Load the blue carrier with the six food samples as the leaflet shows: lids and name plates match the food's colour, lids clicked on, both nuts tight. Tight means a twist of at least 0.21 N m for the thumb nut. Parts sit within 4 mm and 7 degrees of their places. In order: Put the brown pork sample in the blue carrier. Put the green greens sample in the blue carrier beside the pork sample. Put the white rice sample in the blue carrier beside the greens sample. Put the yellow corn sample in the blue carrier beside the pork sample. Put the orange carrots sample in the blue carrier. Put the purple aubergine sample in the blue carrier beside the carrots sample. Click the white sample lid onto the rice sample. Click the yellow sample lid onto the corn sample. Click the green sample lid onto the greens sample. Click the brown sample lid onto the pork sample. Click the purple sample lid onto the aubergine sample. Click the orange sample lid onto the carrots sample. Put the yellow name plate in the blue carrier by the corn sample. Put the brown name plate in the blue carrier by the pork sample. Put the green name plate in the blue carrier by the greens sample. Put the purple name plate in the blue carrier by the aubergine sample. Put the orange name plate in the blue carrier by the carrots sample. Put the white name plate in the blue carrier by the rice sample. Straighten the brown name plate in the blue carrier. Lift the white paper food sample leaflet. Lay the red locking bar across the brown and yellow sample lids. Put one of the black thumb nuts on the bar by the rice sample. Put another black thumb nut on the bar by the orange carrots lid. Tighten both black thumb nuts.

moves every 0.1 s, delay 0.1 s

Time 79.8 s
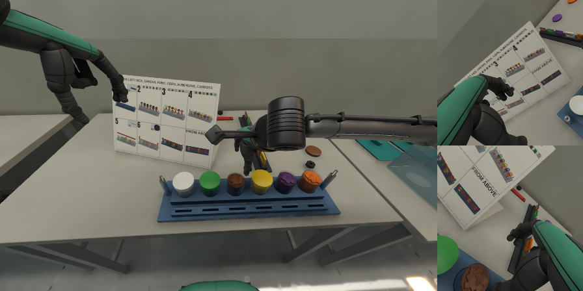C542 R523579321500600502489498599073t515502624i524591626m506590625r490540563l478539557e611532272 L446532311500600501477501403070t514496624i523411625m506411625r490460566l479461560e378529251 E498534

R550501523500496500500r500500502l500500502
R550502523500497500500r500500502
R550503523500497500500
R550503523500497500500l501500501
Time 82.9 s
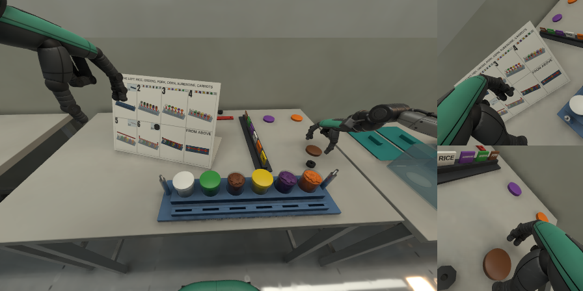C543 R600599357499600501471498596073t515503624i523591626m506591625r490540566l479539560e623538251 L446532311500600501477501403070t514496624i523411625m506411625r490460566l479461560e378529252 E498534

R500516500
R500510500500500500500t500503500i500499500m501497500
R500505500t500509500i500493500m501491500
R500502500t500512500i500489500m500488500
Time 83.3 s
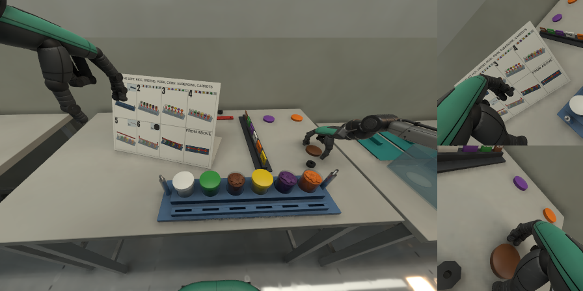C543 R600606357499600501471499596068t515505624i523588626m507587625r490540566l479539560e623539253 L446531311500600501477501403070t514496624i523411625m506411625r490460566l479461560e378529252 E498534

Rt500512500i500489500m500488500
R500502500t500511500i500489500m500490500
Rt500504500i500500499m500499500
R500499499t501515499i500498499m500495498r500500497l500500498
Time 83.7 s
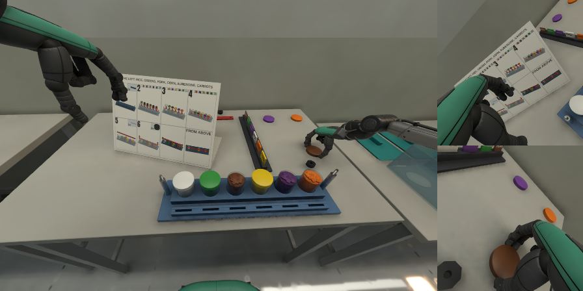C543 R600606357499600501471499596054t515509625i524578626m507578626r490540566l479539560e623539253 L446532311500600501477501403070t514496624i523411625m506411625r490460566l479461560e378529252 E498534

R497486498500502500500t501526496i499493499m499491497l500500497
R493470496500505500500t501526496i499490499m499488497r500500497
R481462489500508500500t501527495i499486498m500484496r500500497l501500497
R468464481500510500500t501526495i499485498r500500497
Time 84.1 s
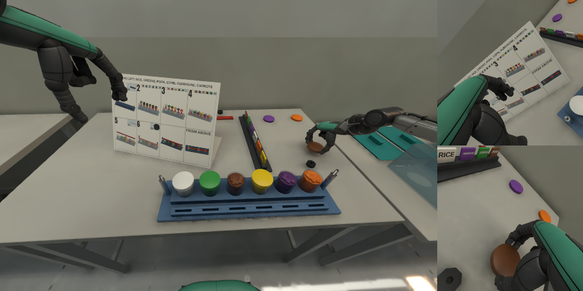C543 R597596354499600501477499597051t515513624i524579625m506580625r490540562l479539556e624537249 L446531311500600501477501403070t514496624i523411625m506411625r490460566l479461560e378529251 E498534

R458470477500511500500i499486498r500500497l501501498
R455476475500512500500r500500497l500500498
R453482474500512500500
R452484474500512500500r500501497l500500498e499495505
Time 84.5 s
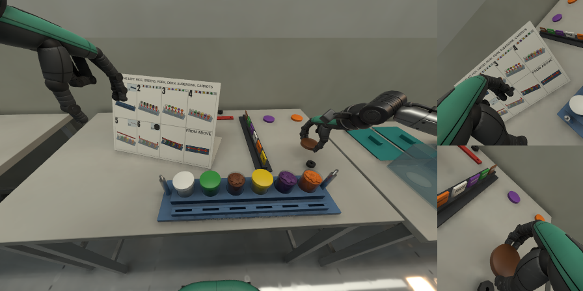C543 R581587346499600501491498600051t515512624i524579625m507579625r491540559l479539554e625536246 L446532311500600501477501403070t514496624i523411625m506411625r490460566l479461560e378529252 E498534

R451486473499512501500e496493512
R451488473499512501500
R451491472499512500500r499501499l500501499
R450492472499511500500
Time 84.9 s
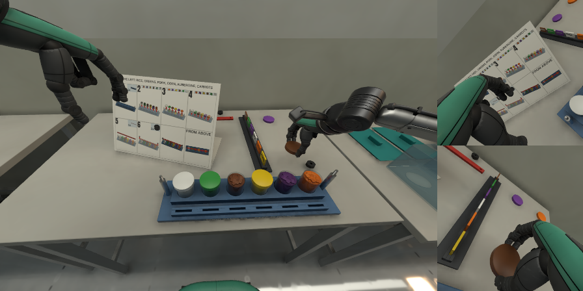C542 R558581333499600501511499599051t515512624i524579625m507579625r490541557l479540552e623534253 L446532311500600501477501403070t514496624i523411625m506411625r490460566l479461560e378529252 E498534

R450493473499511500500
R450494473499512500500t502527495i498487498r500502499l500501499e475491543
R450496473499512500500e468488546
R450497472499512500500
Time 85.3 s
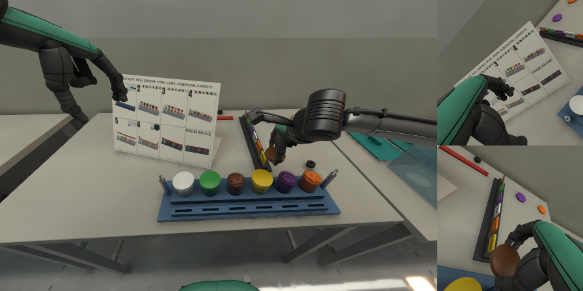C543 R538579322499600501527499596051t515512624i524579625m507579625r490543556l478541551e613531270 L446532311500600501477501403070t514496624i523411625m506411625r490460566l479461560e378529252 E498534

R449498472499511500500
R450501472499511500500e448490544
R456504476499510500500e448482535
R465506481499509500500e455478524
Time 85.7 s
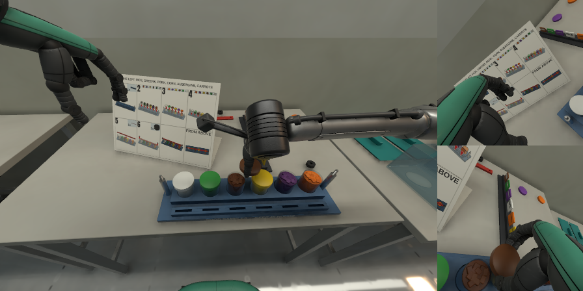C543 R518579311500600501542499591051t516512624i524579625m507579625r490543556l478541551e593526287 L446532311500600501477501403070t514496624i523411625m506411625r490460566l479461560e378529252 E498534

R480504489e472486512
hold
R500501499500500500500
R501500500
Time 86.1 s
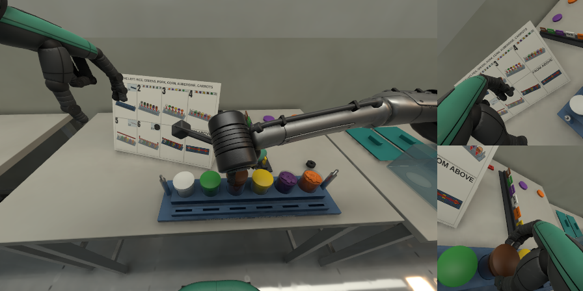C543 R513580308501600501546499589051t516512624i524579625m507579625r490543556l478541551e586522291 L446532311500600501477501403070t514496624i523411625m506411625r490460566l479461560e378529252 E498534

hold
R499500500
R500506501e499494499
R501511501e497492499
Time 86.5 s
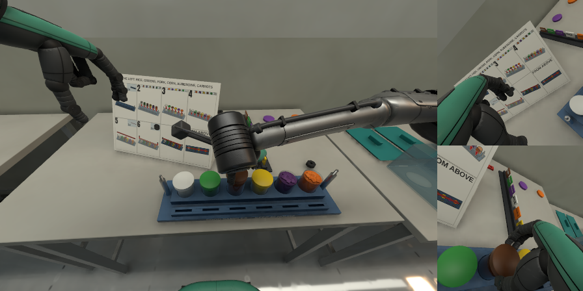C543 R513581308501600501546499589051t516512624i524579625m507579625r490543556l478541551e586523291 L446532311500600501477501403070t514496624i523411625m506411625r490460566l479461560e378529252 E498534

R501512501501500499500e497496501
R500512500e497501502
R500512500500500500500
R500512500
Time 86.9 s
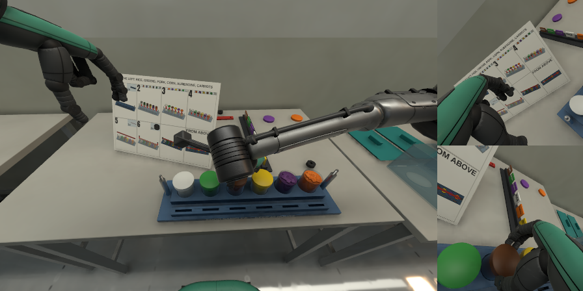C542 R513586309501600501546498589051t515512624i524579625m507579625r490543556l478541551e584521291 L446532311500600501477501403070t514496624i523411625m506411625r490460566l479461560e378530252 E498534

R501510499
hold
hold
hold
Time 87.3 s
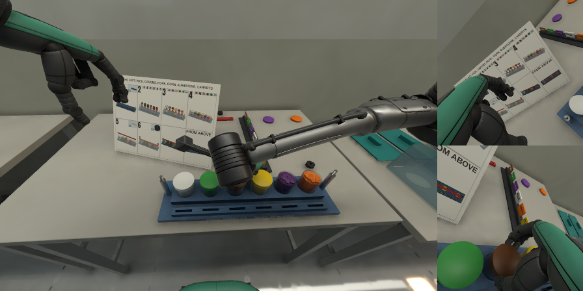C542 R513588309501600502547498588051t515512624i524579625m507579625r490543556l478541551e584523292 L446532311500600501477501403070t514496624i523411625m506411625r490460566l479461560e378530252 E498534

R500502500t501514499i499494500m500492499
R500500500t500501500i500501500m500500501
R500500500t500499500m500501500
R500498500t500499500i500501500m500501500
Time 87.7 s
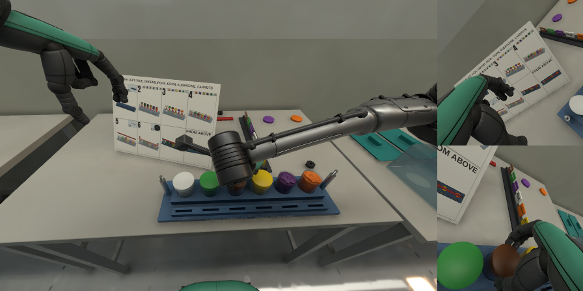C542 R513588309501600501547498588055t515510625i524580625m507580625r490543556l478541551e584523291 L446532311500600501477501403070t514496624i523411625m506411625r490460566l479461560e378529252 E498534

R500488500t500499500i500502500m500502500
R501477502500498500500i500501500m500501500e506482494
R508473513500495500500t500495500i500507500m500506500r500499502l500499501e516480488
R515476525500492500500t500492500i500509500m500509500r500497503l501498505
